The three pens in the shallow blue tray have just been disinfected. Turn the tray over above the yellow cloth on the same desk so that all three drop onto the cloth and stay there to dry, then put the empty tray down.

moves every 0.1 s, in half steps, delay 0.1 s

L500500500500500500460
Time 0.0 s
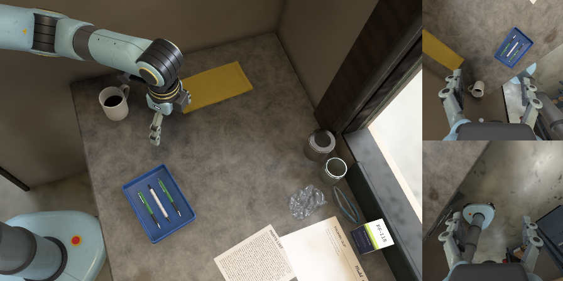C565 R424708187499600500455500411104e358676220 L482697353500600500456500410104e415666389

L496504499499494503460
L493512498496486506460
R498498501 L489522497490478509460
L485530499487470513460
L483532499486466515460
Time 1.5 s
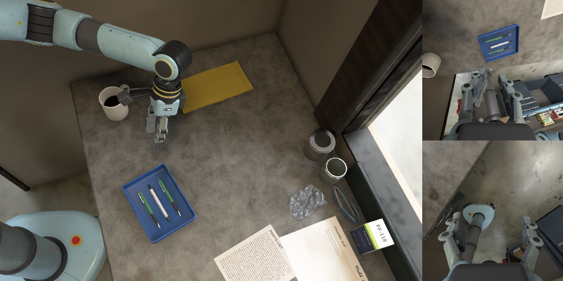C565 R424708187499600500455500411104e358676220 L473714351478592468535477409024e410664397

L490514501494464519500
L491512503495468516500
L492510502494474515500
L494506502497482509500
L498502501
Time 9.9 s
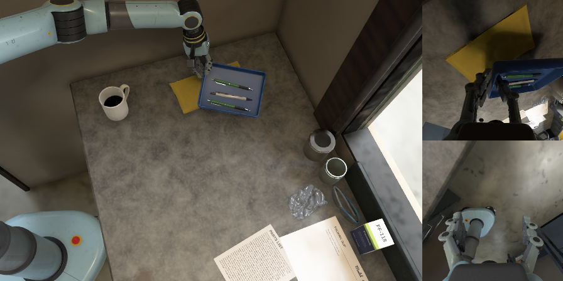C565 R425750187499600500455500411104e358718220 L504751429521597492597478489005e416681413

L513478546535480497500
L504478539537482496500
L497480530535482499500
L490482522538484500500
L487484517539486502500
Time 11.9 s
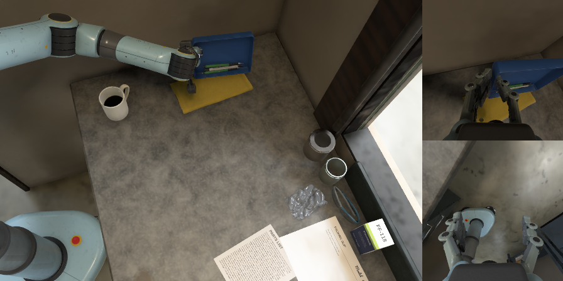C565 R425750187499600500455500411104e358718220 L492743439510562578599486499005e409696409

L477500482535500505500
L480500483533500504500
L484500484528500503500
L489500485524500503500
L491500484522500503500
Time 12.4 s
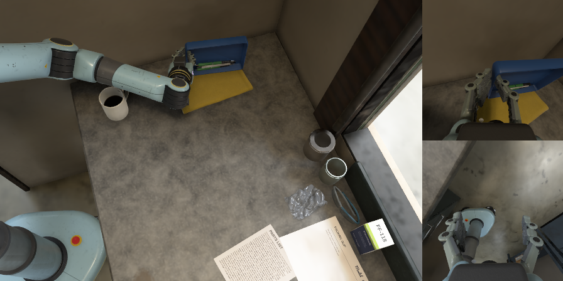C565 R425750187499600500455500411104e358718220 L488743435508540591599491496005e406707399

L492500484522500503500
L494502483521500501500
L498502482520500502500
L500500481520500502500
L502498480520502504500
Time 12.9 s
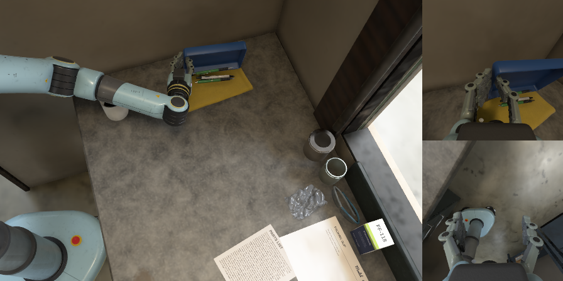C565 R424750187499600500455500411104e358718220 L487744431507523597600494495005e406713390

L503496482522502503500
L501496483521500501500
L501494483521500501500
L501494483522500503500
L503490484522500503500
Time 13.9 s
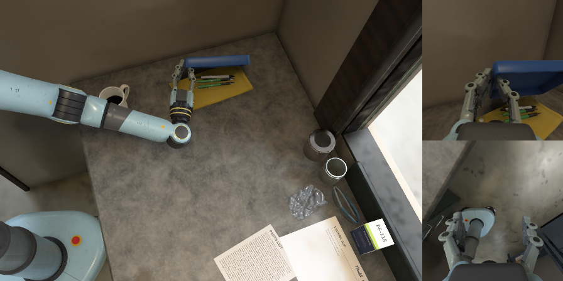C565 R425750187499600500455500411104e358718220 L488741423506482598600503494005e412718373

L500486487527500504500
L501486489527500504500
L500488494525500505500
L501490496520500502500
L499494496511500501500
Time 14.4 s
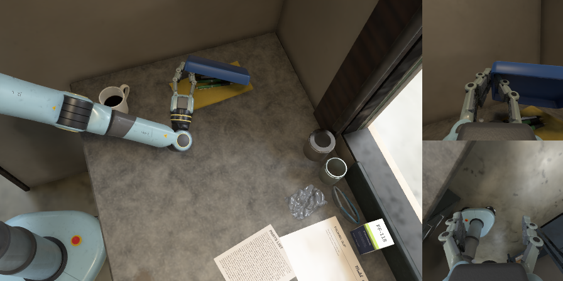C565 R425750187499600500455500411104e358718220 L489738421508462592600509495005e417716367

L499496498
hold
hold
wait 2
L498496501
hold
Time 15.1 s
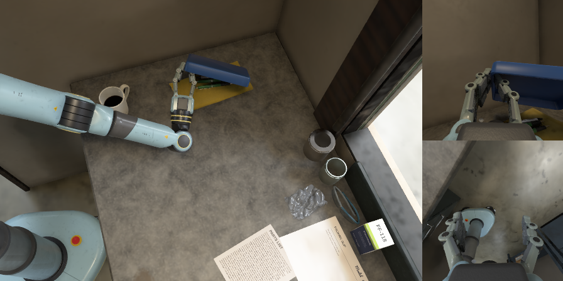C565 R425750187499600500455500411104e358718220 L489737420508461592599509495005e418716367

hold
hold
L497490503491500497500
L500480506479500494500
L504472505468500494500
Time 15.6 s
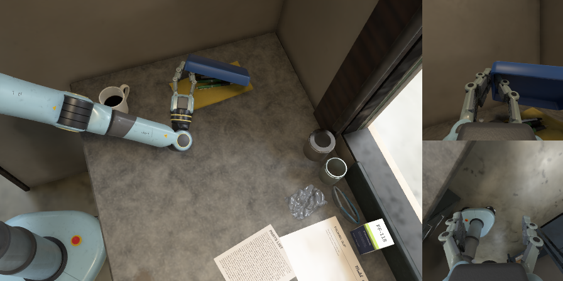C565 R425750187499600500455500411104e358718220 L489736421507467594600508495005e414717370

L508472499466502492500
L512476492464502493500
L517478486464502493500
L518482479462504494500
L518486473461506492500
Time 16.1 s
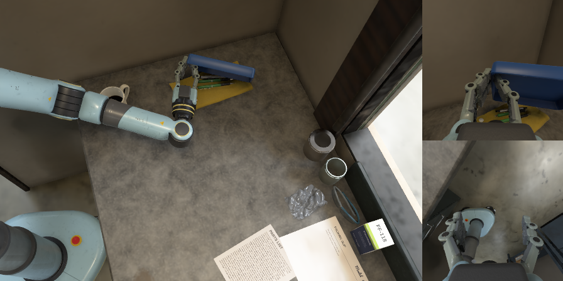C565 R424750187499600500455500411104e358718220 L492731419509499600600501491005e410717378

L517490467462508494500
L516492465462508494500
L515496461463510495500
L512498460463512495500
L510500459463514497500
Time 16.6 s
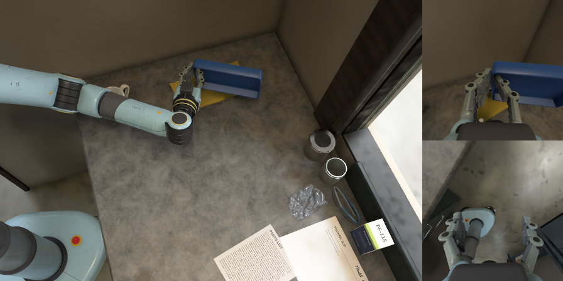C565 R425750187499600500455500411104e358718220 L496729409517531593598493484005e411715382

L506500460463516497500
L503504459464516499500
L503504459465518501500
L501506460465518501500
L500506460465518503500
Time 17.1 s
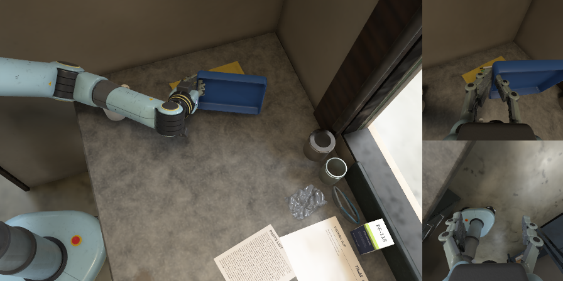C565 R425750187499600500455500411104e358718220 L498730398530558575595487472005e410711390

L498508461465520503500
L498510461466520505500
L496512461468520506500
L496514461469520508500
L494516462467522509500
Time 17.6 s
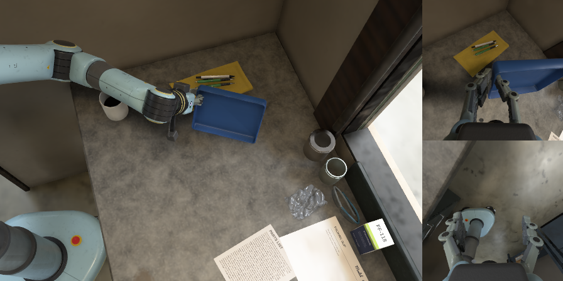C565 R425750187499600500455500411104e358718220 L497733388537578550590483460005e409703401

L494516462467522509500
L491518461468522511500
L491522461468522513500
L489522459469522514500
L487524460469522514500
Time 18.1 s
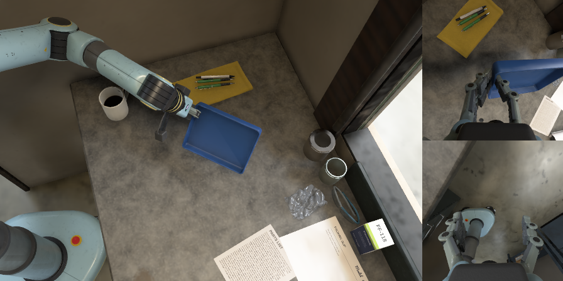C565 R425750187499600500455500411104e358718220 L495738378535592519583479448005e408694410

L484526459471522516500
L482528458472522518500
L477530457472522518500
L475532456473522519500
L469536457475522519500
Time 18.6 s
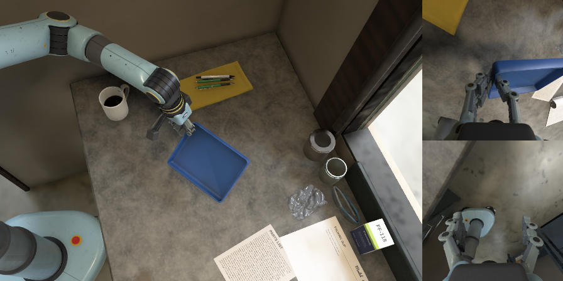C565 R425750187499600500455500411104e358718220 L490746367521597491574478437005e408693411

L467536456475522521500
L460538456476522523500
L455540458476522525500
L445548461478520524500
L439552463479520526500
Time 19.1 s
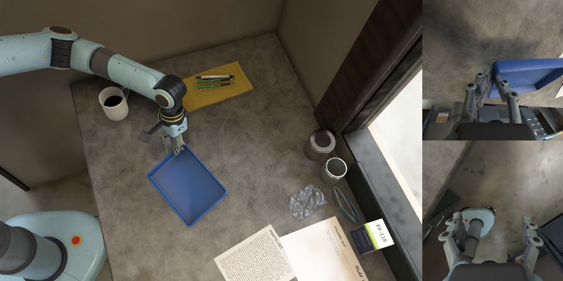C565 R425750187499600500455500411104e358718220 L479756356497595469565479427005e407701404

L431562470479518526500
L431568476481516525500
L445568486489510518500
L467556494493506511500
L485540501
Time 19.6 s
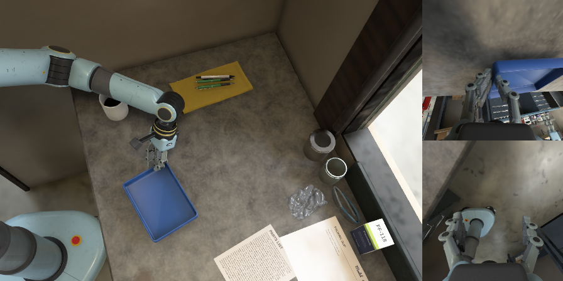C565 R424750187499600500455500411104e358718220 L465773351476588459560480423005e403710396

L494526502
L498512501
hold
hold
L500502500501500502518
hold
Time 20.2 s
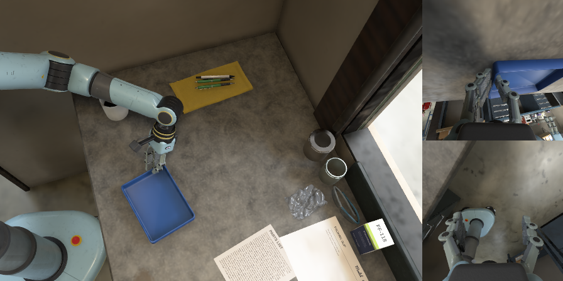C565 R424750187499600500455500411104e358718220 L465776351476588458560480422005e403712395

L500500500
hold
L499498503
L503482503
L508460506500498500536
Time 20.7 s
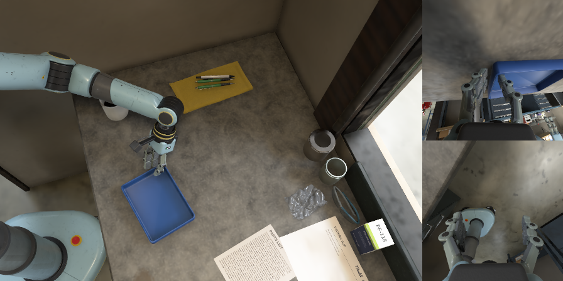C565 R424750187499600500455500411104e358718220 L465776351475587458560480422024e403711395

L513430508
L516412510
L518402511
L518404509498500501500
L515416508
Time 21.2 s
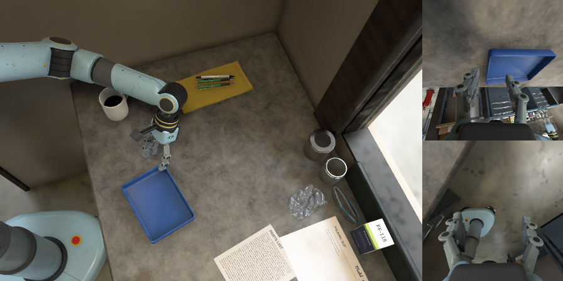C565 R424750187499600500455500411104e358718220 L468757353476588459561480423060e407701404

L513434506
L506462504
hold
hold
hold
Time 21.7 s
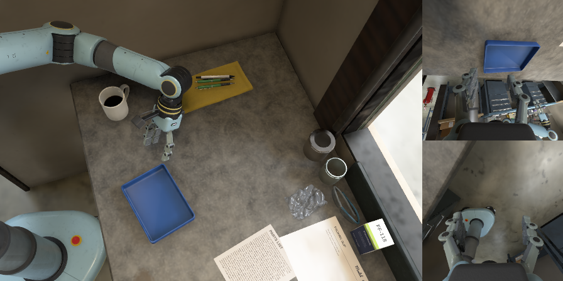C565 R424750187499600500455500411104e358718220 L470746354475587458561480423060e410696407

hold
hold
L500498500
hold
hold
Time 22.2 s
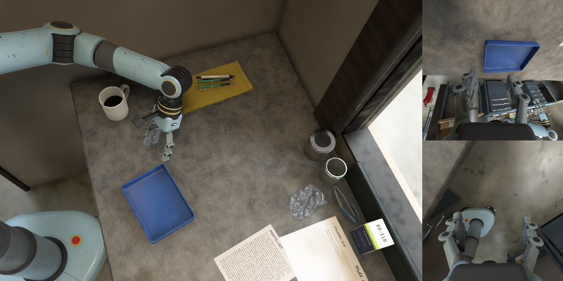C565 R424750187499600500455500411104e358718220 L470746354475587458561480423060e410696407

hold
hold
hold
hold
hold
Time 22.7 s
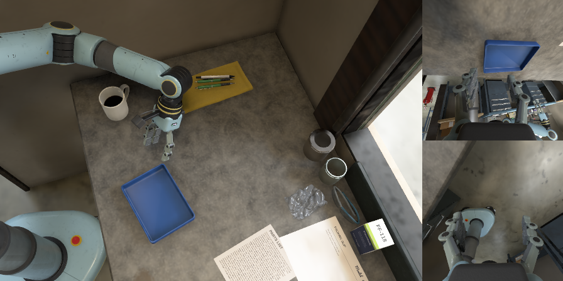C565 R424750187499600500455500411104e358718220 L470746354475587458561480423060e410696407

done
